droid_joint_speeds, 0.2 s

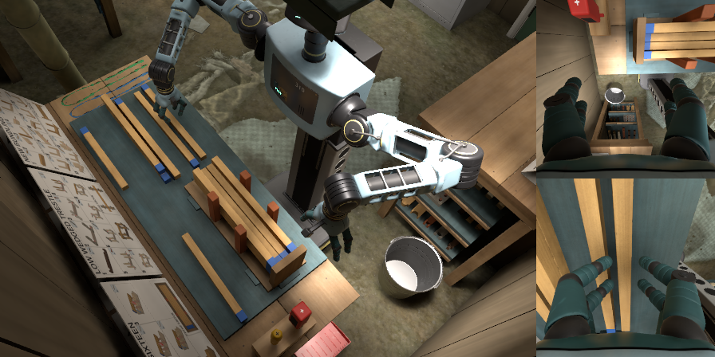R joints 75 92 -104 120 75 -64 -147, 332 -391 80, 0 0 -100, -100 2 0, 34, tips 19 -25 131, 19 25 131, -19 25 131, -19 -25 131. L joints 27 114 -10 122 -62 93 -68, 332 380 373, 0 0 -100, -5 -100 0, 112, tips 19 66 131, 19 -66 131, -19 -66 131, -19 66 131. Torso joints 803. Base. Camera 764 591 1414, -35 -35 -87, -77 64 5

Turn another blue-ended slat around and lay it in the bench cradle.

[-0.01, -0.01, 0.00, 0.00, 0.00, 0.01, 0.01, 0.70, 0.000, 0.000, 0.000, 0.000, 0.000, 0.000, 0.000, 0.000, 0.000, 0.000, 0.000, 0.000, 0.00, 0.00, 0.01, 0.00, 0.00, 0.00, 0.00, 0.00, 0.000, 0.000, 0.000, 0.000, 0.000, 0.000, 0.000, 0.000, 0.000, 0.000, 0.000, 0.000, 0.000, 0.000, 0.000, 0.00]
